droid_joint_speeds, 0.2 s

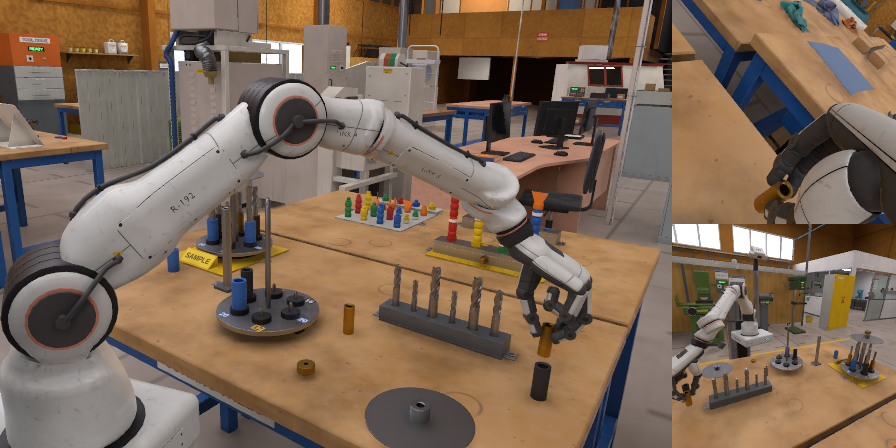R joints 43 47 67 -49 49 51, 587 -597 85, 0 0 -100, 9 -100 0, 13, tips 22 48 176, 34 83 178, 8 81 178, -14 60 80, -31 59 72. Torso joints 496. Base. Camera -402 -498 539, 91 30 -28, 32 -95 3

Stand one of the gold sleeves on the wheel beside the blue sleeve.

[-0.25, -0.69, 0.97, -0.25, -0.10, 0.54, 1.00, 0.000, 0.000, 0.000, 0.000, 0.000, 0.000, 0.000, 0.000, 0.000, 0.000, 0.000, 0.000, 0.000, 0.000, 0.000, 0.000, 0.000, 0.000, 0.00]
